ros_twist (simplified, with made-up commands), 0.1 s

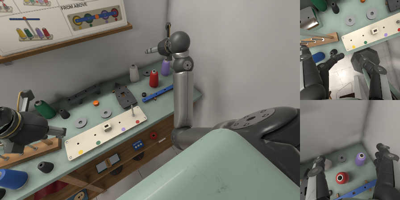R 623 -435 209, 76 -27 -58, -33 -94 0, 126, tips 0 -75 145, 23 74 147, 0 74 147, -23 74 147. L 424 121 201, 27 -7 -96, -44 -90 -6, 28, tips 0 24 145, 23 -101 131, 0 -22 147, -23 -102 129. Base. Camera 118 -41 589, 53 -34 -78, -54 -84 0

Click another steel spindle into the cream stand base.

right_twist: {linear: {x: 0.000, y: 0.000, z: 0.000}, angular: {x: 0.00, y: 0.00, z: 0.00}}
right_gripper: {position: 0.126}
right_thumb: {thumb_x: 0.000, thumb_y: 0.000, thumb_z: 0.000}
right_index: {index_x: 0.000, index_y: 0.000, index_z: 0.000}
right_middle: {middle_x: 0.000, middle_y: 0.000, middle_z: 0.000}
right_ring: {ring_x: 0.000, ring_y: 0.000, ring_z: 0.000}
left_twist: {linear: {x: 0.054, y: 0.211, z: 0.049}, angular: {x: -0.07, y: -0.01, z: 0.12}}
left_gripper: {position: 0.029}
left_thumb: {thumb_x: 0.000, thumb_y: 0.000, thumb_z: 0.000}
left_index: {index_x: 0.000, index_y: 0.000, index_z: 0.000}
left_middle: {middle_x: 0.000, middle_y: 0.000, middle_z: 0.000}
left_ring: {ring_x: 0.000, ring_y: 0.000, ring_z: 0.000}
cmd_vel: {linear: {x: 0.000, y: 0.000}, angular: {z: 0.00}}
